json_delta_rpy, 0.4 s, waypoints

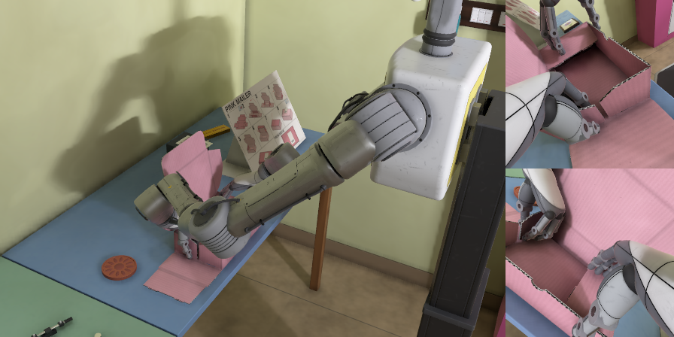R 528 -47 75, 5 5 -100, 98 17 6, 93, tips 10 -3 134, 25 106 135, 7 106 135, -11 108 131. L 587 134 18, -16 6 -99, 1 100 6, 0, tips 17 -42 134, 26 -56 135, 7 -55 133, -12 -55 130. Base. Camera -142 1184 1051, 39 -77 -51, -88 -48 3

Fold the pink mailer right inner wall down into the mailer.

{"right": {"position": {"x": -1.5, "y": -11.7, "z": 6.4}, "rotation": {"roll": -4.3, "pitch": 11.4, "yaw": 10.8}, "grip": 0.90, "thumb": {"thumb_x": 0.0, "thumb_y": -0.6, "thumb_z": -0.6}, "index": {"index_x": 0.0, "index_y": -0.5, "index_z": 0.2}, "ring": {"ring_x": -0.5, "ring_y": -2.7, "ring_z": 1.0}}, "left": {"position": {"x": -1.8, "y": 1.5, "z": -10.8}, "rotation": {"roll": 0.5, "pitch": 1.4, "yaw": 0.0}, "thumb": {"thumb_x": 2.0, "thumb_y": -20.5, "thumb_z": -8.0}, "index": {"index_x": -2.5, "index_y": 10.1, "index_z": -4.1}, "middle": {"middle_x": -0.3, "middle_y": 3.2, "middle_z": -0.5}, "ring": {"ring_x": 0.1, "ring_y": 1.3, "ring_z": 0.4}}, "base": {"forward": -0.2, "left": 0.8, "turn_left": 0.0}}
